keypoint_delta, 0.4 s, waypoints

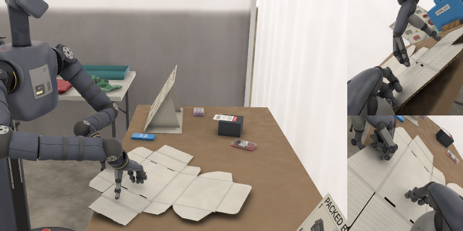R -156 686 1209, 0 100 3, 42 -3 91, 96, tips 15 -12 123, 21 104 125, 4 106 125, -13 107 122, -28 104 102. L -225 705 1357, 35 90 -26, -72 43 54, 29, tips 16 -17 107, 16 -78 107, 6 -44 74, -10 -40 66, -21 -39 60. Base. Camera 1516, 0 33 94, 100 -1 0

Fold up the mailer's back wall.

R499501501501500499502500498t500501500i501502500m500501500r500500500l500500500 L516500494504498497497502502t499500499i500500500m500500501r500500501l500499500 B500500500
